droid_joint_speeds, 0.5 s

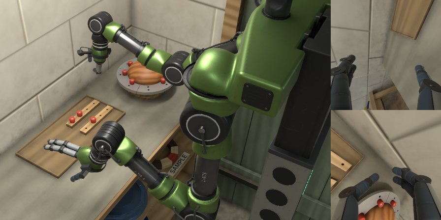R joints -4 46 66 10 -113 45, 771 -194 163, 49 -27 -83, 63 -55 54, 29, tips 0 -24 145, 12 22 147, -12 22 146. L joints 11 -8 139 0 -108 0, 510 306 180, 87 18 -46, -45 -9 -89, 126, tips 0 75 145, 12 -74 147, -12 -74 147. Torso joints 547. Base. Camera -177 935 1180, 35 -67 -65, -86 -50 4

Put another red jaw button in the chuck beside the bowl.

[-0.15, -0.05, 0.00, 0.21, 0.90, 1.66, 0.77, 0.000, 0.000, 0.000, 0.000, 0.000, 0.000, 0.000, 0.000, 0.000, 0.00, 0.00, 0.00, 0.00, 0.00, 0.00, 0.00, 0.000, 0.000, 0.000, 0.000, 0.000, 0.000, 0.000, 0.000, 0.000, 0.000, 0.000, 0.000, 0.000]
